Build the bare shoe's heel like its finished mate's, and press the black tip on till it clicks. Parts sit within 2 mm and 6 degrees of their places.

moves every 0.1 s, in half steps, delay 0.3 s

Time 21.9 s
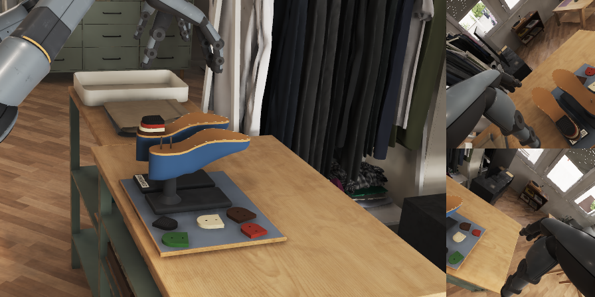C521 R485574531499600501597500525096t517487622i529606624m506607625r482607621e416582471 L468586651500600499403500475096t517513622i529394623m506393625r482393621e382585692

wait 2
Rr501490501
Rr504458495
Rr505437468
Rr503450449
Rr501478455
hold
Rr500500492
hold
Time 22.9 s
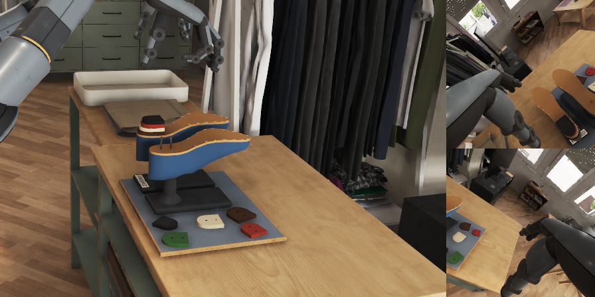C521 R485574531499600501597500525096t517487622i529606624m506607625r487543591e416582471 L468586651500600499403500475096t517513622i529394623m506393625r482393621e382585692

R509514515500498500500t500506502i499494501m500494500
R523536536500496500500t500511502i499489501m500488500
R537556556500494500500t500512501i499489500m500488500
R545566566500492500500t500512500i499489500m500488500
R546568570500490500500t500505500i500497500m500498500
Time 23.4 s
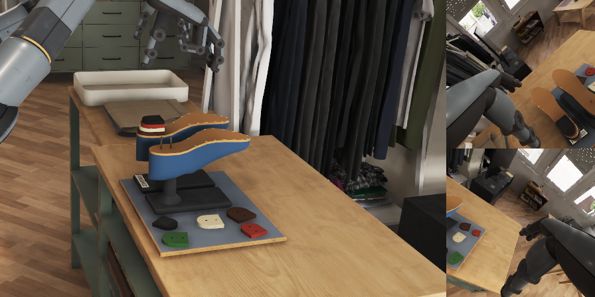C521 R486574532500600501597500525096t517488622i529604624m506606625r487540567e417582472 L468586651500600499403500475096t517513622i529394623m506393625r482393621e382585692

R544566570501490498500t501522500i499488501m500489499r500500498
R544568568501490498500t500503500i500499500m500499500r500500499
R544568568500488500500t500516499i499492500m500492499r500500499
R544568570500488500500t499492499i500503499m500501500r500500501
R544568570501488498500
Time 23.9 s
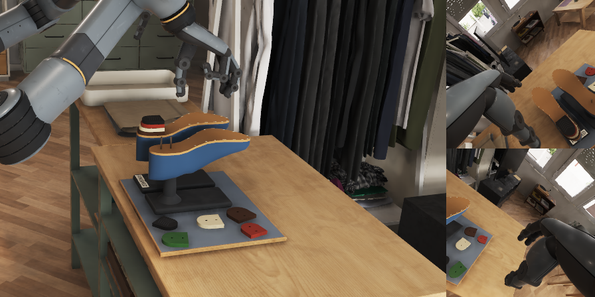C521 R497592550499600501595501533066t517507624i527589625m506590624r487540566e427589479 L468586651500600499403500475096t517513622i529394623m506393625r482393621e382585692

R544568568501486498500e532524547
R544568568501486498500t500496500e530524550
R544568568501488498500e529526554
R544570568503488499500
R543570565503488499500
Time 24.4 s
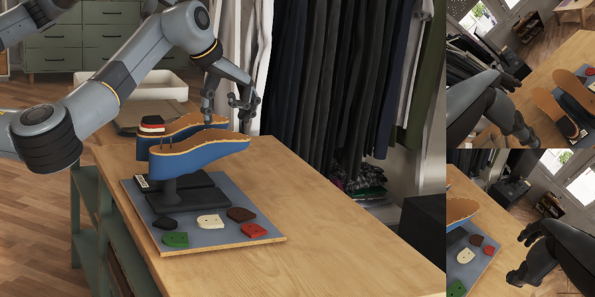C521 R510611568499600500590501543064t516507623i527588624m506587624r487540566e437597491 L468586651500600499403500475096t517513622i529394623m506393625r482393621e382585692

R541574562500488500500
R536582553500488500500
R531590544501488498500
R521596536501490498500
R510598533501490498500
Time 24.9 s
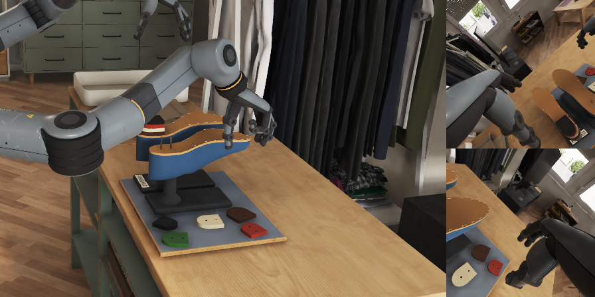C521 R521630586498600500584501554066t516505624i527588624m506588624r487540567e444605507 L468586651500600499403500475096t517513622i529394623m506393625r482393621e382585692

R499598532501490498500e498536519
R493588536501492498500
R489570535500494500500
R488552532502496501500
R491530520
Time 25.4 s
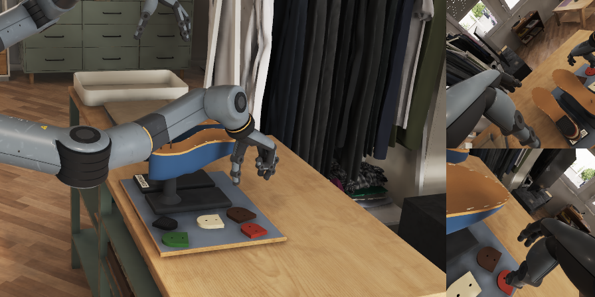C521 R526657597499600500578501562066t516505624i527588624m506588624r487540567e445615517 L468586651500600499403500475096t517513622i529394623m506393625r482393621e382585692

R496512509501498498500
hold
R501498498500500500500
hold
R499514497500502500500
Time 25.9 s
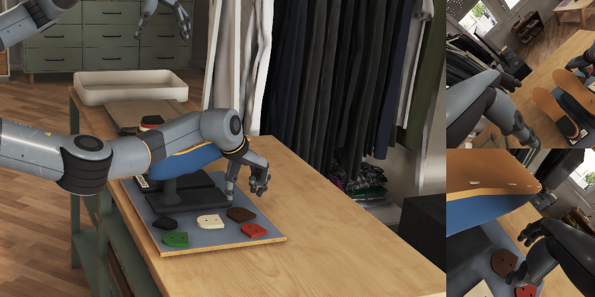C521 R523669604499600500576500565066t516505624i527588624m506588624r487540567e444620522 L468586651500600499403500475096t517513622i529394623m506393625r482393621e382585692

R500538496
R500550496500502500500
R499546497
R498534499
R500524500
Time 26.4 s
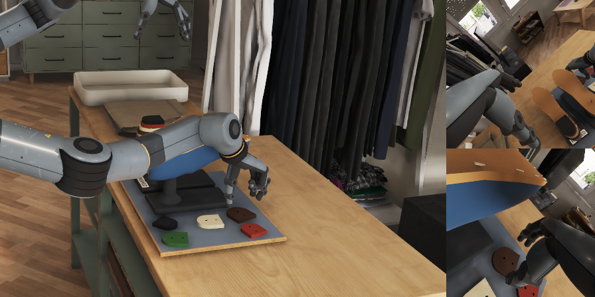C521 R523673603499600500576500565066t516505624i527588624m506588624r487540567e444622522 L468586651500600499403500475096t517513622i529394623m506393625r482393621e382585692

R500512500
R500504500
hold
Rm500501501
Rt500501500i500498501m500500501
